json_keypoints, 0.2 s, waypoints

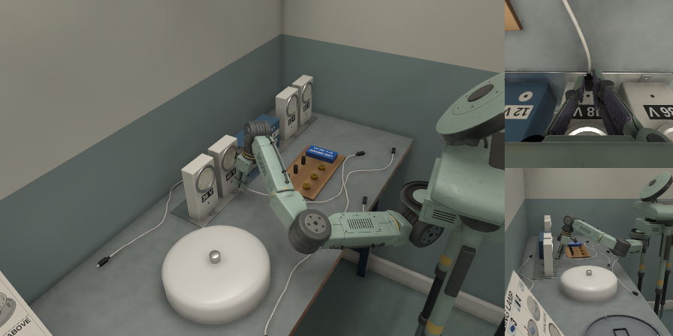R 810 24 65, 30 -3 -95, 10 99 0, 13. Base. Camera 219 994 976, 39 -70 -60, -88 -46 -4
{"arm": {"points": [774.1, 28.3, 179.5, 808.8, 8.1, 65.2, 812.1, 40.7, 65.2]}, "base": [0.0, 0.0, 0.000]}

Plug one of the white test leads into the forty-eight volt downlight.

{"arm": {"points": [780.7, 25.7, 179.6, 816.0, 12.0, 65.3, 818.0, 31.9, 65.2]}}
